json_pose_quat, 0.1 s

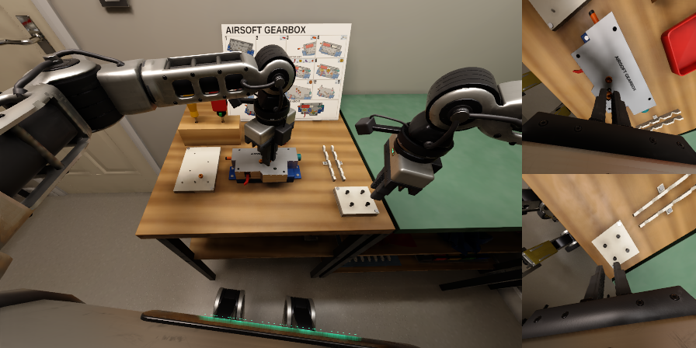R 360 -220 102, 0 0 -100, 96 -27 0, 18. L 437 21 93, -1 0 -100, 79 -61 -1, 11. Base. Head 6 52. Camera 115 7 438, 61 7 -79, 10 -99 0
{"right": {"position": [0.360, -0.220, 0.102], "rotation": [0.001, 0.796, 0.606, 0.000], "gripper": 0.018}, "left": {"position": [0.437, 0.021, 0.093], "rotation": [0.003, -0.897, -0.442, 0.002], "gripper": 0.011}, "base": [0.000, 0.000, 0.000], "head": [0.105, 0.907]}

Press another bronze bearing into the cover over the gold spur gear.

{"left": {"position": [0.438, 0.021, 0.088], "rotation": [0.002, -0.898, -0.440, 0.001], "gripper": 0.000}}
